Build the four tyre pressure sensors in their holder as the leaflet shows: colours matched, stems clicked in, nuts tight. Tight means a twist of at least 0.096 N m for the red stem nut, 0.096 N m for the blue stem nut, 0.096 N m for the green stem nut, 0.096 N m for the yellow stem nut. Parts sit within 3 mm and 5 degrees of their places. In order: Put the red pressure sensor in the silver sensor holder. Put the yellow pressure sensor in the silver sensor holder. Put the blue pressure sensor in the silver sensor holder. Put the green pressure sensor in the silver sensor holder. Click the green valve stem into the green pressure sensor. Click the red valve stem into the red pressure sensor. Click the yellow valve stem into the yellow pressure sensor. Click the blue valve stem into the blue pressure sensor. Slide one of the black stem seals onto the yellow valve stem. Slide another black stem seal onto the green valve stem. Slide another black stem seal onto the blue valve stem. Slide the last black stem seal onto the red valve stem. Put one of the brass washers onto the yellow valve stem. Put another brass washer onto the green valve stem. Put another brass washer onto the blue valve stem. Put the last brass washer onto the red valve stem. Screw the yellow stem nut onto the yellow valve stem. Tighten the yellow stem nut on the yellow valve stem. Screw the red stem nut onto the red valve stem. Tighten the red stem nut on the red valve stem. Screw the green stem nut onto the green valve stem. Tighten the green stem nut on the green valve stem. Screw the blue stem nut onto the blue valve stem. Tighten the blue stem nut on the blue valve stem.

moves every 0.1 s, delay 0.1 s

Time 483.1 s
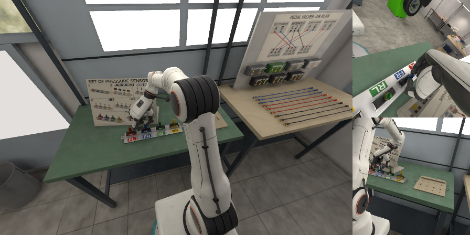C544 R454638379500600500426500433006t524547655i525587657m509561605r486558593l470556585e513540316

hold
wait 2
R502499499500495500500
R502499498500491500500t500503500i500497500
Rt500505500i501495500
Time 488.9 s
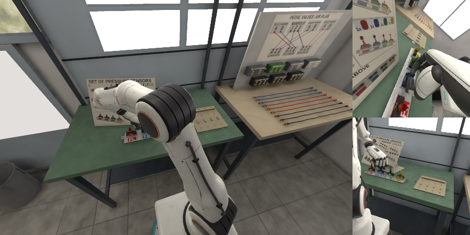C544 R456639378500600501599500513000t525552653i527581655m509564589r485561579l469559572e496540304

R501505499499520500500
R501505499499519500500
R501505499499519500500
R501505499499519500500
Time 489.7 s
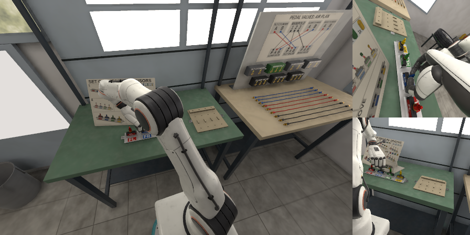C544 R455639378500600501594500465000t525552653i527581655m509564589r485561579l469559572e492547314

hold
hold
hold
hold
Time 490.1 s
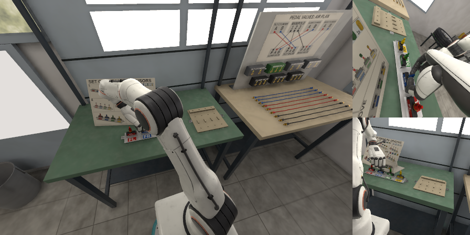C544 R455639378500600501594500465000t525552653i527581655m509564589r485561579l469559572e492547314

hold
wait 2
R502502499
R502499499t503511497i501489495
R502498499t501504499i500496499
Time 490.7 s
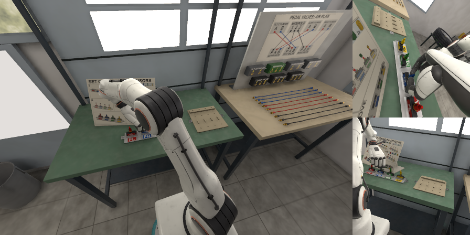C544 R456639378500600501594500465000t525551654i527581656m509564589r485561579l469559572e492547313

R501498499t500499500i500501500
R501498499t500499499
Rt500498499i500502499
Rt500498499i500502499
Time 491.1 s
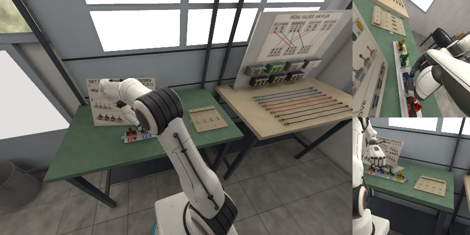C544 R456638378500600500594500465003t524549654i526583656m509564589r485561579l469559572e492547313

Rt500497500i500503500
hold
Ri500502500m500499503r500499502l500499502
Ri499502500m500499508r501496505
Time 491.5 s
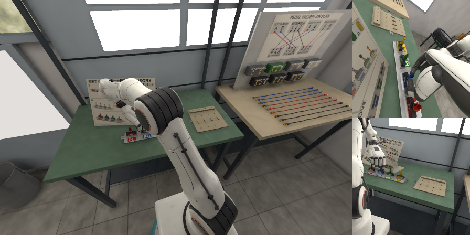C544 R456638378500600500594500465007t524547654i526586656m509563590r485560580l469559572e492547313

Rt500499501i499502501m500497510r501497508l500497507
Rt500499501i499502501m500499510r501499505l500499504
Rm500500508r500500504l502498508
Rr500500503
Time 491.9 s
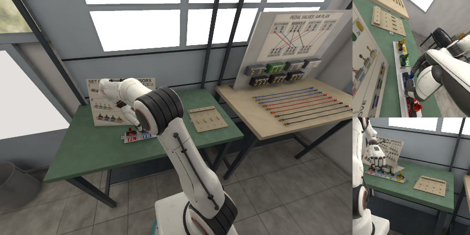C544 R456638378500600500594500465008t524545654i525588657m509561602r486558587l469557579e492547313

Rm500500503l501499505
Rm500500502r500500503
Rr500500503l500500502
hold
Rr499500503
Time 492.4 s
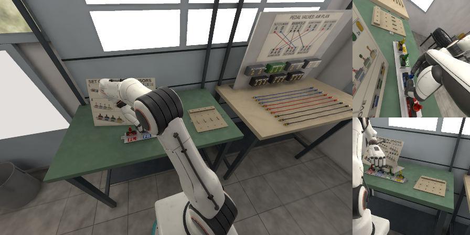C544 R456638378500600500594500465008t524545655i525588657m509561605r486557592l469556584e492547313

hold
hold
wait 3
R502490499
R502480499t500497500i499503500
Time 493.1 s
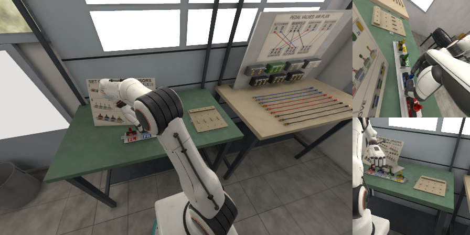C544 R456638378500600500594500465008t524545655i525588657m509562605r485557594l469556585e492546313

R503468499500499500500t500491500i499508500
R506462499499496500500t499486502i498513501
R515460497500494500500t496484511i497516511
R526462495500493500500t496486518i497517521
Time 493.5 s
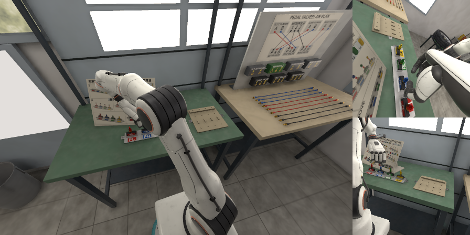C544 R457624377500600500595500469024t524535656i524599658m509562605r485557594l469556585e497542309

R536470493500492500500t498485518i498514518
R544478492500492499500t502490511
R547486491500492499500t501495504i500503501
R548491490500492499500t501499501i500501500
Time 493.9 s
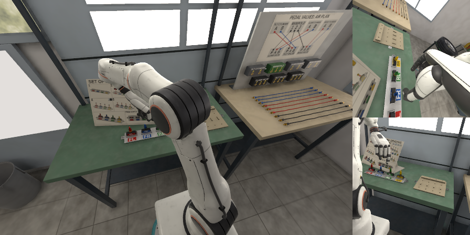C544 R473613375499600500598501481050t522517676i521616678m509562605r485557594l469556585e510533298

R547495490500493499500t500499500
R543497491500494498500t499499500
R534499493500495498500t499499500
R524499495500496499500
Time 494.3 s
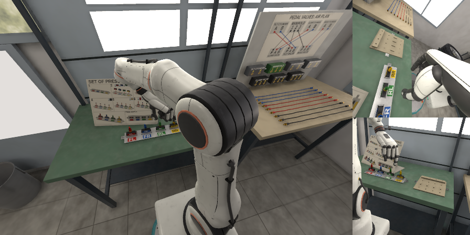C544 R492611371499600500600501491051t521517676i521617678m509562605r485557594l469556585e521528287

R513499498
hold
hold
hold
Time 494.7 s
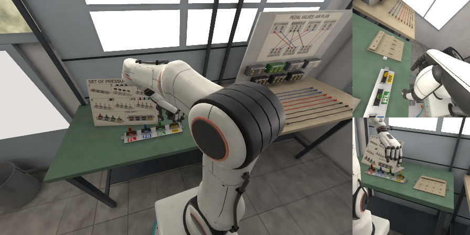C544 R496611370499600500600501494051t521517676i521617678m509562605r485557594l469556585e522528285

hold
hold
hold
hold
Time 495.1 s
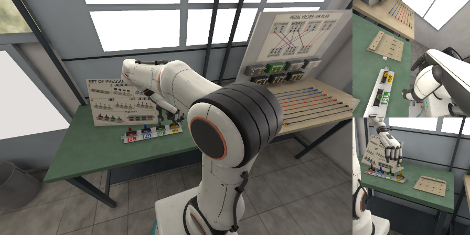C544 R496611370499600500600501494051t521517676i521617678m509562605r485557594l469556585e522528285

hold
hold
hold
hold
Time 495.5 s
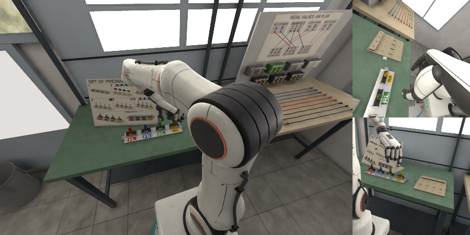C544 R496611370499600500600501494051t521517676i521617678m509562605r485557594l469556585e522528285

done
